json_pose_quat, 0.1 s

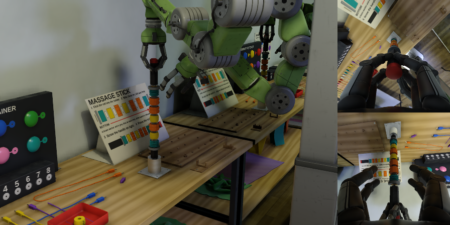R 438 -146 1079, 61 -12 -79, 18 98 0, 70, tips 18 -43 147, 18 43 147, -18 43 147, -18 -43 147. L 532 -163 1147, 0 0 -100, -82 -57 0, 0, tips 19 7 145, 18 -8 145, -18 -5 145, -18 7 145. Base. Camera -235 1155 1414, 45 -85 -28, -88 -47 0
{"right": {"position": [0.438, -0.146, 1.079], "rotation": [0.326, 0.087, 0.941, -0.032], "gripper": 0.070, "thumb": [0.018, -0.043, 0.147], "index": [0.018, 0.043, 0.147], "middle": [-0.018, 0.043, 0.147], "ring": [-0.018, -0.043, 0.147]}, "left": {"position": [0.532, -0.163, 1.147], "rotation": [0.000, -0.887, 0.462, -0.001], "gripper": 0.000, "thumb": [0.019, 0.007, 0.145], "index": [0.018, -0.008, 0.145], "middle": [-0.018, -0.005, 0.145], "ring": [-0.018, 0.007, 0.145]}, "base": [0.000, 0.000, 0.000]}

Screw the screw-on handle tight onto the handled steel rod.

{"right": {"ring": [-0.018, -0.042, 0.146]}, "left": {"position": [0.533, -0.162, 1.149], "rotation": [0.000, -0.893, 0.450, -0.001], "gripper": 0.009, "thumb": [0.018, 0.015, 0.145], "index": [0.018, -0.015, 0.145], "middle": [-0.018, -0.014, 0.145], "ring": [-0.018, 0.014, 0.145]}}
